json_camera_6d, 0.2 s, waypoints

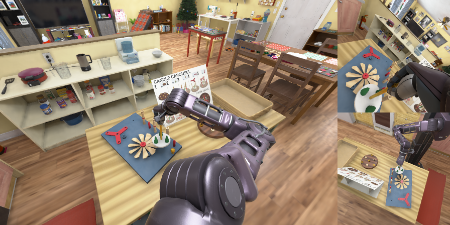R -39 43 619, 0 74 67, -58 -55 60, 0, tips 12 32 104, 19 41 104, 6 47 105, -9 36 47, -18 35 43. Base. Head -66 42. Camera 694, 0 -74 -67
{"arm": {"position": [-0.039, 0.043, 0.619], "rotation": [-0.811, 0.392, -0.434, -0.585, -0.547, 0.599], "gripper": 0.000, "thumb": [0.012, 0.032, 0.104], "index": [0.019, 0.041, 0.104], "middle": [0.006, 0.047, 0.105], "ring": [-0.009, 0.036, 0.047], "little": [-0.018, 0.035, 0.043]}, "base": [0.000, 0.000, 0.000], "head": [-1.159, 0.737]}

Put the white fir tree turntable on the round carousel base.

{"arm": {"position": [0.019, 0.048, 0.614], "rotation": [-0.848, 0.360, -0.389, -0.530, -0.569, 0.629], "gripper": 0.000, "thumb": [0.012, 0.043, 0.100], "index": [0.019, 0.040, 0.104], "middle": [0.005, 0.037, 0.100], "ring": [-0.009, 0.036, 0.047], "little": [-0.018, 0.035, 0.042]}, "base": [0.000, 0.000, 0.000], "head": [-1.159, 0.737]}
